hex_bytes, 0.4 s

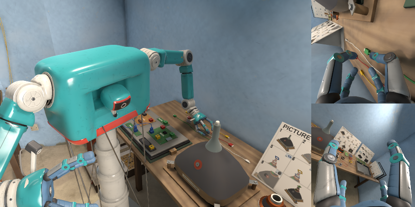R -133 347 304, 96 7 27, 27 -1 -96, 126, tips 0 -73 123, 72 0 123, 0 72 123, -72 0 123. L 317 751 1053, 51 55 -66, -82 54 -19, 41, tips 0 28 123, 27 0 123, 0 -27 123, -27 0 123. Base. Camera 801, 0 47 88, 100 0 0

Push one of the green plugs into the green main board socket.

8008008008008008000008008008008008008008008008008008008007EE8008567F78128FAAC6800800800800800800800800800800800800800800800
